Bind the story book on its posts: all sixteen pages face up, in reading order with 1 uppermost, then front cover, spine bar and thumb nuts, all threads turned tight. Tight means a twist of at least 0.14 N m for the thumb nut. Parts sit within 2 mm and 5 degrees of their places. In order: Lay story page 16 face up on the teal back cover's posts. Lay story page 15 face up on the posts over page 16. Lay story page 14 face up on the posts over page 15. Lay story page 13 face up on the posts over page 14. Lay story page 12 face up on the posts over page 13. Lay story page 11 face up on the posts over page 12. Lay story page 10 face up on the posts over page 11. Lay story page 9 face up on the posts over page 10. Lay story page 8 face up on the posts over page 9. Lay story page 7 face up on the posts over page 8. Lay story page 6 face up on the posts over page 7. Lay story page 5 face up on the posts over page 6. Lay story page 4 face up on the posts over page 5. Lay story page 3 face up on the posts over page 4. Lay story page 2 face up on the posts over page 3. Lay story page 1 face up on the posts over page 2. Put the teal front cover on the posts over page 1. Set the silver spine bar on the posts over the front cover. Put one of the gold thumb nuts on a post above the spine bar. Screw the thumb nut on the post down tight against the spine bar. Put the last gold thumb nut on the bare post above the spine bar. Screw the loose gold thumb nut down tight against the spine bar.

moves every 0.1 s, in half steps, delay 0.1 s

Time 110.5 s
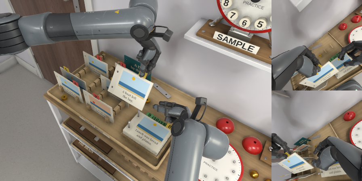C549 R523635353420525555558556559018t516530624i525564625m506564624r487540567e506624230 L509620373472588461449452428000t516460622i524448624m506448624r487458557e420579364

R484490522520496498500
R489494513513498498500
hold
hold
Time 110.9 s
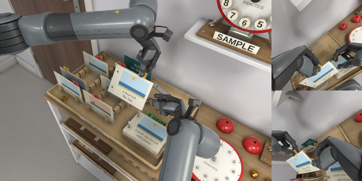C549 R520633357419519555557546568018t516530624i525564625m506564624r487540567e502627233 L509620373472588461449452428000t516460622i524448624m506448624r487458557e420579364

hold
R500500500
hold
R495500496501498502500
R487498492501496504500
R482498498
R481500508t500504500i500496500m500498500
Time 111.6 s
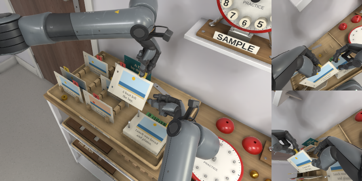C549 R518633356418517554555547569018t516530624i525564625m506564624r487540567e502628232 L509620373472588461449452428000t516460622i524448624m506448624r487458557e420579364

R481500514t500506500i499494500m500495500
R481498514i499494500 L500500500
R481498511t500505500i499494500m500495500
R486500508t500505500i499494500m500495500
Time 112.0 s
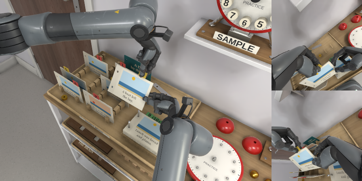C549 R514633359418517554555547569009t516535624i525559625m506560624r487540567e501628233 L509620373472588461449452428000t516460622i524448624m506448624r487458557e420579364

R494500505t500505500i499493499m500495500
R497500502t500505500i500496499m500495500
R497500502t500500499i500498499m500495500
Rt502513495i499492497m500496497r500500499
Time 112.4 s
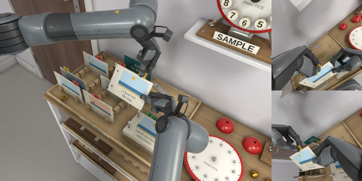C549 R513633360418517554555547569000t516538624i524555625m506555625r487540567e501629234 L509620373472588461449452428000t516460622i524448624m506448624r487458557e420579364

Rt504525489i499485494m500491494r500500497
Rt505534483i498481492m500488492 Lt506471486i499518492r500499499
Rr500500497
Rt505531484r500500497
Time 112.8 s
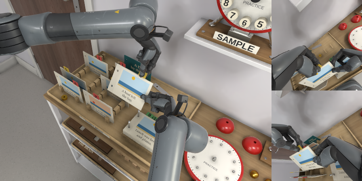C549 R512633360418517554555547569000t516540623i524554625m506553624r487540564e501629234 L509620373472588461449452428000t517461622i524448625m506448624r486457557e420579364

Ri498481491r500500497 Lt504477490i499513494m500510495
Rr500500497 Lt501492497i500504498m500503498
L500498500t500501500i500499500m500499500
Rr500501497 Lt500501500i500499500m500499500
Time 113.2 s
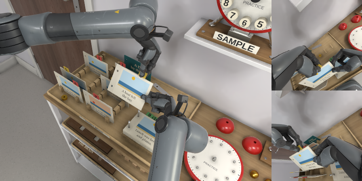C549 R512633360418517554555547569000t516540623i524554625m506553624r487540561e501629234 L509620373472588461449452428000t517461623i524447625m506448624r486457556e420579364

L501496502t500501500i500498500m500498500
L506480508t500501500i500498500m500498500
R499500498r500501498 L506466518t500504500i501493500m500494500r500501502
R503500493494500502500 L487480527510500493500t500506500m500494500r500502506
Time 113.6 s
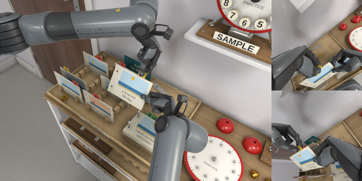C549 R512633360418517554555547569000t516540623i524554625m506553624r487541558e501629234 L510618373472588461449452428002t516464623i524445625m506445624r486457556e421578363

R509504489487502507500 L465504533519500486500t500504500r500503506e435520554
R512506486481502508500 L443528537526500481500t500501501r500502507e405538566
R514506482477502512500 L433542534529500479500m500499501r500501505e393546560
R518506477472502515500 L429548532529500479500e392544548
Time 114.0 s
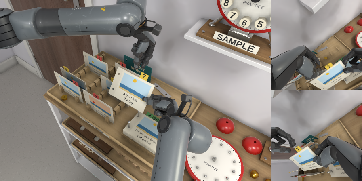C549 R514634358418518553554555564000t516540623i524554625m506553624r487542557e502627233 L504618381480594473445467423013t516468623i525439625m506440624r487460563e409581372

R523508474470502517500 L431548528529500479500e391536537
R525510472469502515500 L434548525529500479500r500500501
R521508475469502515500 L435550527528500480500
R521510475467502516500 L446554521521500485500
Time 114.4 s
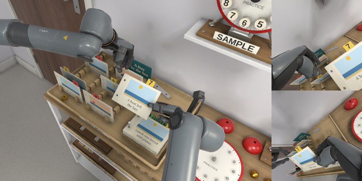C549 R518636353416520551547574549000t516540623i524554625m506553624r487542556e507622233 L489629388497600495442494418012t516468624i525439625m506439625r487460566e385590380

R521510475467500516500 L462558515517500490500
R523512474467500516500 L480550510511500495500
R526518474469502515500 L492538503
R523526474469502515500 L498520501
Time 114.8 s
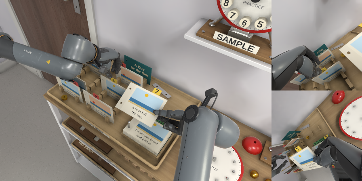C549 R523638347414521546537589528000t516540623i524554625m506553624r487542556e511617236 L480640392506599508443510419012t516468624i525439625m506439625r487460566e372596380

R520534476469502515500
R518538480475502513500
R514538482478500511500
R511530485483500507500
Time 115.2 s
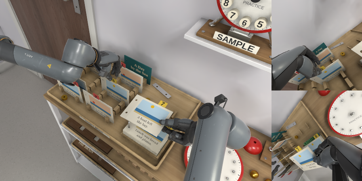C549 R528646341412521543525597505000t516540623i524554625m506553624r487542556e513613242 L480643392506599509443510419012t516468624i525439625m506439625r487460566e372597380

R507522490489500505500
R504512495494500502500 L499500498
hold
hold
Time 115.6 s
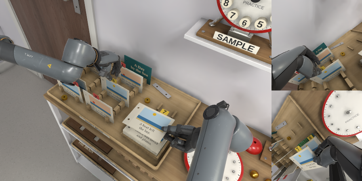C549 R529650339411521541522597498000t516540623i524554625m506553624r487542556e513613244 L480643392506599508443510419012t516468624i525439625m506439625r487460566e372597380

hold
R500506500498502501500
R500512500497502502500
R499510498498502504500t507531485i498480491r500501500
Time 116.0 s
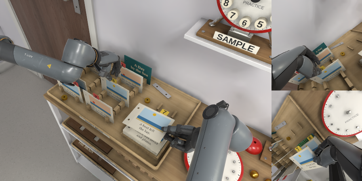C549 R530651339412521542522598497000t516540623i524554625m506553624r487542556e513613244 L480643392506599508443510419012t516468624i525439625m506439625r487460566e372597380

hold
hold
R500500500
hold
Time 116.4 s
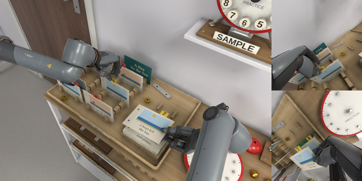C549 R529652339412520542520598496000t516540623i524554625m506553624r486543556e513613244 L480643392506599508443510419012t516468624i525439625m506439625r487460566e372597380

hold
R500504500 L502510503
R500508500 L504520505
R500514500 L502526503
R500516500 L501528502t500495500i500503500m500503500
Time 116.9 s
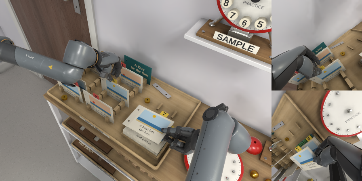C549 R529653339412520542520598496000t516540623i524554625m506553624r486543556e513614245 L481645393506599508443510419012t516468624i525439625m506439625r487460566e372598380

R500516500 L500522500t500493500i499505500m500506500
R500516500 L500510500i499506500
R500516500 Lt500493500i499506500m500506500
R498514501 Lt500497500m500503500
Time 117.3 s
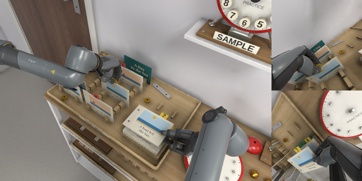C549 R530657339412520542520598496000t516540623i524553625m506554624r486543556e512614245 L481650393506599508443510419002t516462624i524443625m506444625r487460566e373600379

R498510501 Lt502487495i500506498m500506497r500499499
Lt504475488i499511494m500511493r500500497
L498502501t505467482i499515492m500515490
Lr500500497
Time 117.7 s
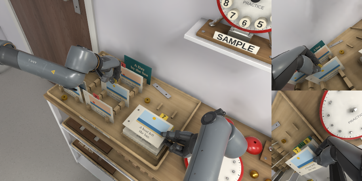C549 R530659339412520542520598496000t516541623i524553625m506554624r486543556e511615246 L481650393506599508443510419000t516460624i524446625m506446625r487460565e373600379

R499496498 Lt505469484i499516493m500516491r500500497
R500480500 Lr500500497
R498466501 Lr500500497
R498462501
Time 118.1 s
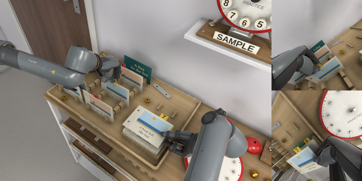C549 R530657339412520542520598496000t516541623i524554625m506554624r486543556e512615245 L481650393506599508443510419000t516458623i524445624m506445624r487460561e373600379

R500468500 Lr500499497
R500480500
hold
Li499517492r500499499
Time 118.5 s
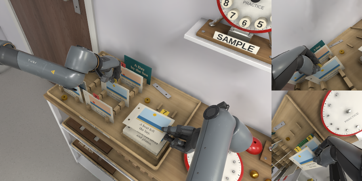C549 R529651339412520542520598496000t516540623i524554625m506554624r486543556e513613244 L481650393506599508443510419000t516458623i524445624m506445624r487459558e373600379

hold
hold
R500504500497500502500
R500508500494500505500
R500508500
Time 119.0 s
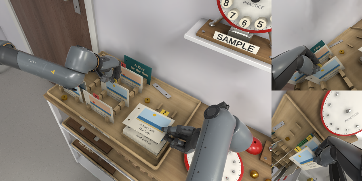C549 R530651339411520542519598494000t516540623i524554625m506554624r486543556e513613245 L481650393506599508443510419000t516458623i524445624m506445624r487458557e373600379

R500504500498500501500 Lr500499499
R500502497
hold
hold
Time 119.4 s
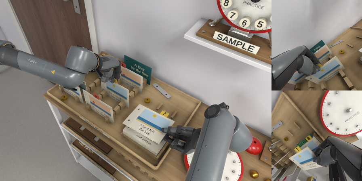C549 R530652339411519542518598493000t516540623i524554625m506554624r486543556e513613246 L481650393506599508443510419000t516458623i524446624m506445624r486457556e373600379

hold
R500504500
R500508500
R498512501498500501500
R498514501
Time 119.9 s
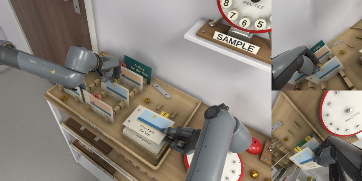C549 R530654339411519542518598493000t516540623i524554625m506554624r486543556e513613246 L481650393506599508443510419000t516458623i524446624m506445624r486457556e373600379

R500516500
R500516500
R499516498
R499514498
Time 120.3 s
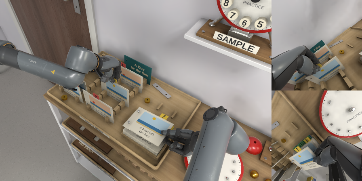C549 R530657339411519541518598492000t516540623i524554625m506554624r486543556e512614248 L481650393506599508443510419000t516458623i524446624m506445624r486457556e373600379

R500510500
hold
hold
Rt506530485i498480490
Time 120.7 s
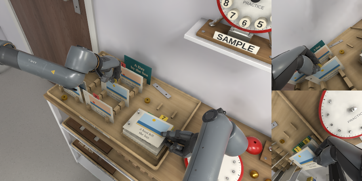C549 R530659339411519541518598492000t516540623i524554625m506554624r486543556e512614248 L481650393506599508443510419000t516458623i524446624m506445624r486457556e373600379

Rt505523490i499484493m500491496 L499496498t506470485
R497498500498500497500t501508497i500495498m500497498 L499480498e499486506
R497498500496500495500t500499500i500501500m500501500e505492494 L500458500e500476507
R497498500495500494500t500499500i500501500m500501500 L502438503498500501500e504470509
